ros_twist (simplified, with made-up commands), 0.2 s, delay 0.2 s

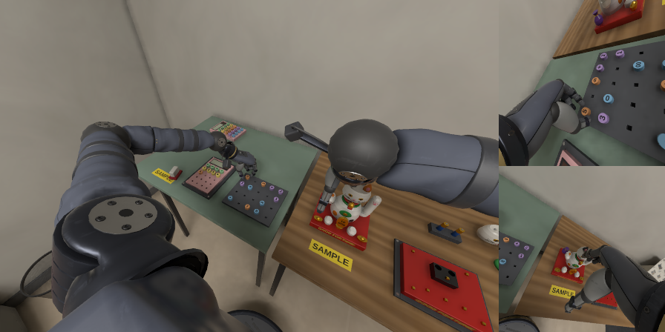R 433 85 270, 0 0 -100, 100 0 0, 96, tips 15 -12 123, 21 106 124, 4 106 125, -13 107 122, -28 104 102. L 502 421 31, 2 -1 -100, -83 56 -2, 12, tips 15 -28 124, 16 -66 125, 7 -43 74, -10 -40 66, -21 -39 60. Base. Camera 111 56 601, 53 49 -69, 67 -74 0

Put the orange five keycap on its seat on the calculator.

right_twist: {linear: {x: 0.000, y: 0.000, z: 0.000}, angular: {x: 0.00, y: 0.00, z: 0.00}}
right_gripper: {position: 0.096}
right_thumb: {thumb_x: 0.000, thumb_y: 0.000, thumb_z: 0.000}
right_index: {index_x: 0.000, index_y: 0.000, index_z: 0.000}
right_middle: {middle_x: 0.000, middle_y: 0.000, middle_z: 0.000}
right_ring: {ring_x: 0.000, ring_y: 0.000, ring_z: 0.000}
right_little: {little_x: 0.000, little_y: 0.000, little_z: 0.000}
left_twist: {linear: {x: 0.001, y: 0.002, z: -0.002}, angular: {x: 0.00, y: 0.00, z: 0.02}}
left_gripper: {position: 0.007}
left_thumb: {thumb_x: 0.000, thumb_y: -0.017, thumb_z: 0.000}
left_index: {index_x: 0.001, index_y: 0.019, index_z: 0.000}
left_middle: {middle_x: 0.000, middle_y: 0.000, middle_z: 0.000}
left_ring: {ring_x: 0.000, ring_y: 0.000, ring_z: 0.000}
left_little: {little_x: 0.000, little_y: 0.000, little_z: 0.000}
cmd_vel: {linear: {x: 0.000, y: 0.000}, angular: {z: 0.00}}
